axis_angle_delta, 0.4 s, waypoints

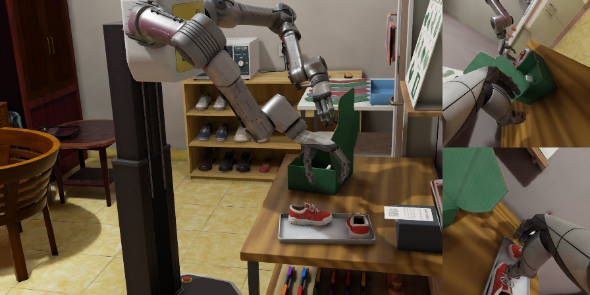R 645 -226 117, 16 -13 -98, 97 22 13, 62, tips 12 12 134, 25 90 135, 7 90 135, -11 90 131. L 531 236 153, 38 -13 -92, -18 96 -21, 40, tips 14 -22 134, 25 -79 135, 6 -78 135, -12 -79 131. Base. Camera 1005 -1644 673, -41 86 -30, 91 42 -5

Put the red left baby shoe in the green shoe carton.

right position: 10.6 -8.2 -1.8; rotation: -0.29 -0.38 0.88 7.3; gripper: 6.2; thumb: 0.0 -0.1 0.0; index: 0.0 0.2 0.0; middle: 0.0 0.2 0.0; ring: 0.0 0.2 0.0
left position: 0.0 0.0 0.0; gripper: 4.0; thumb: 0.0 0.0 0.0; index: 0.0 0.0 0.0; middle: 0.0 0.0 0.0; ring: 0.0 0.1 0.0
base: 0.0 0.0 0.0
